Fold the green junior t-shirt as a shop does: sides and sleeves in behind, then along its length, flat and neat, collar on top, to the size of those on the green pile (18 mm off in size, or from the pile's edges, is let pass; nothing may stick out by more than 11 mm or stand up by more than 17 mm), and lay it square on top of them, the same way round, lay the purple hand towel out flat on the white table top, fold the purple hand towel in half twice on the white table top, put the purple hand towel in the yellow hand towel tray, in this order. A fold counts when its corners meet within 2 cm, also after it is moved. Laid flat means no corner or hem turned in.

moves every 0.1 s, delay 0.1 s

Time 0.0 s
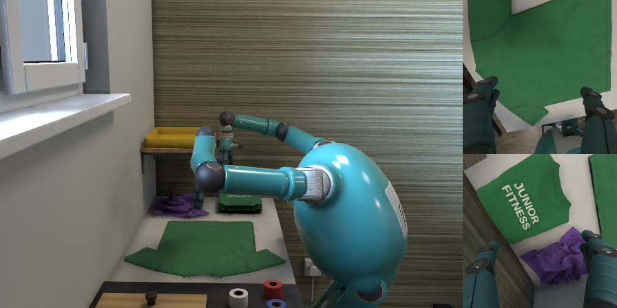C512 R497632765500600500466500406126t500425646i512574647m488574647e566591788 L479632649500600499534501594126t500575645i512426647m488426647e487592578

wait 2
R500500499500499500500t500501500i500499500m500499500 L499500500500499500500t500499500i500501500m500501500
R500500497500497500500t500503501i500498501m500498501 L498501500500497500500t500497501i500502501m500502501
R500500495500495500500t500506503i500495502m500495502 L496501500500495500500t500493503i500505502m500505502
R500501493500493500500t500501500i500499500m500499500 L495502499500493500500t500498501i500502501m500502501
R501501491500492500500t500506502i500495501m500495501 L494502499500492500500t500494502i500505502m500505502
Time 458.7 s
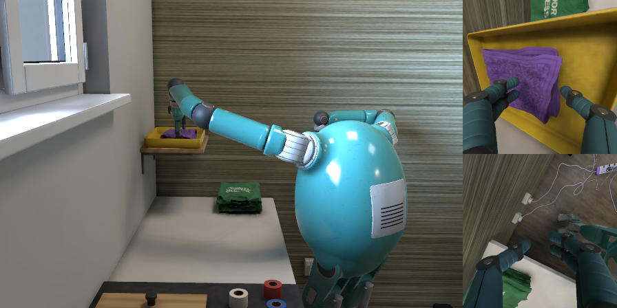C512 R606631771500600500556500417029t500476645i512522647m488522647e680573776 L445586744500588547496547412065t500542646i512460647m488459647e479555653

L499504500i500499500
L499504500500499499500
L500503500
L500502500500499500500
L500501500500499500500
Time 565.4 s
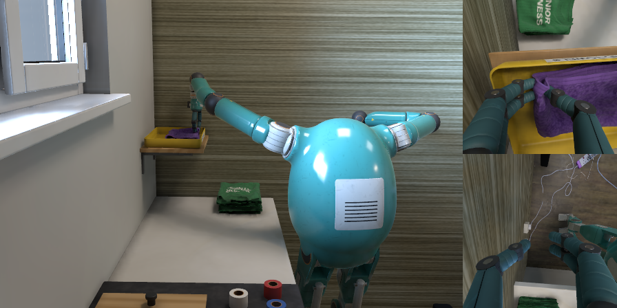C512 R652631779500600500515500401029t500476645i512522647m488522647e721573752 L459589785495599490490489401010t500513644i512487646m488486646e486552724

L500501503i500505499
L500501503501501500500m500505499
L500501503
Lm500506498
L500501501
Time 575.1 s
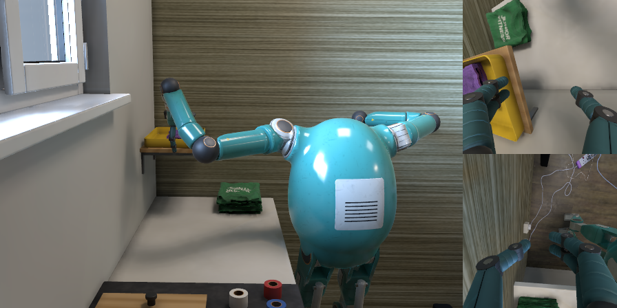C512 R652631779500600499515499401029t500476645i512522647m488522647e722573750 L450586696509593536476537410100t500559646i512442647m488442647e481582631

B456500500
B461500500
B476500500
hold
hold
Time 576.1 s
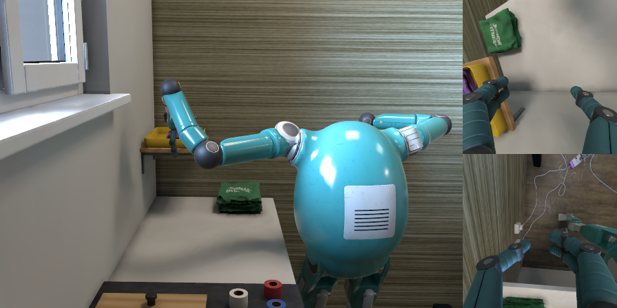C512 R655631759500600500515500401029t500476645i512522647m488522647e725572732 L453586676509593537476538410100t500559646i512442647m488442647e484582612

hold
hold
hold
Rt500493500i500508500m500507500 Lt500508500i500492500m500492500
Rt500485500i500516500m500516500 Lt500516500i500484500m500484500
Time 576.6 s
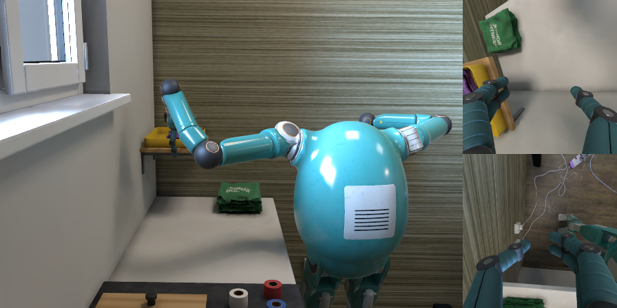C512 R655631759500600500515500401029t500476645i512522647m488522647e725572732 L453586676509593537476538410100t500559646i512442647m488442647e484582612

Rt500477500i500523500m500523500
Rt500474500i500527500m500527500 Lm500491499
Rt500474500i500528499m500527499
Rt500471499i500528499m500528499
Rt500478499i500521499m500518500
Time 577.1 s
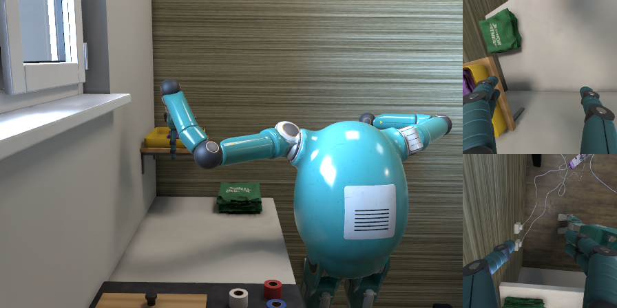C512 R655631759500600500515500401087t500447646i512552648m488552647e725573732 L453586676509593536476538410126t500575646i512426647m488426647e484582612

Rt500488500
Ri500506500m500506500
Rt500497500i500502500
Rt500498500
hold
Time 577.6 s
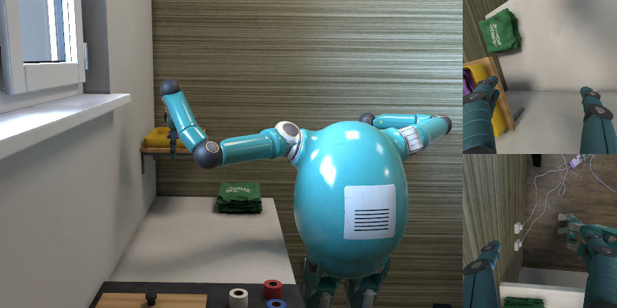C512 R655631759500600500515500401126t500425646i512574647m488573647e725573732 L453586676509593536476538410126t500575646i512426647m488426646e484582612

hold
hold
hold
hold
hold
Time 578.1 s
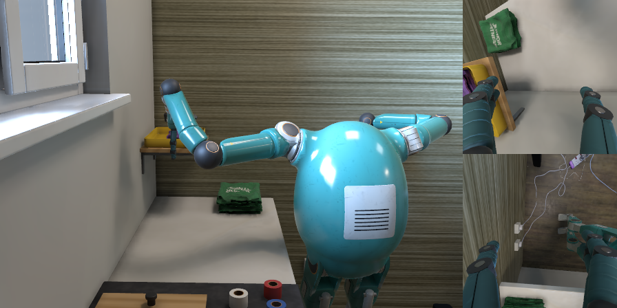C512 R655631759500600500515500401126t500424646i512574647m488574647e725573732 L453586676509593536476538410126t500575646i512426647m488426646e484582612

hold
hold
hold
hold
hold
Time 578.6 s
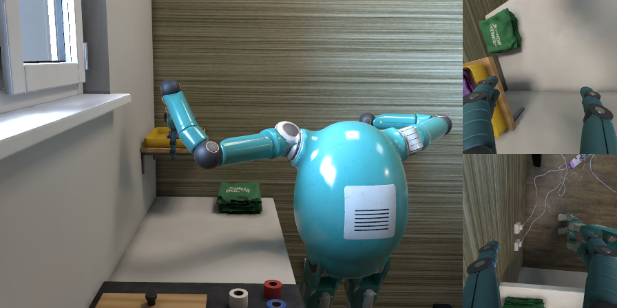C512 R655631759500600500515500401126t500424646i512574647m488574647e725573732 L453586676509593536476538410126t500575646i512426647m488426646e484582612

done
